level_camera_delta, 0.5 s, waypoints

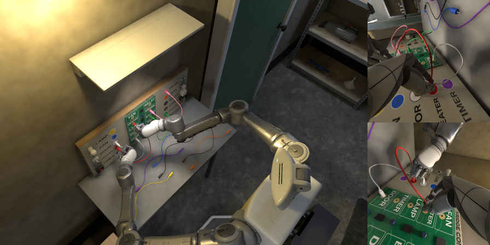R -172 1257 796, -64 47 60, -68 0 -73, 0, tips 17 42 135, 23 57 137, 7 47 69, -11 45 61. L -260 1367 707, -65 47 60, -68 -1 -73, 0, tips 16 -36 135, 20 -55 136, 7 -47 73, -11 -44 65. Base. Camera 1492, 5 83 55, 100 -6 0

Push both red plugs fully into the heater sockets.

R492503511500500500500t502518494i498484493m500501499r500501499 L488502510500500501501t501488497i499508497m500500499r500499499 B500500500
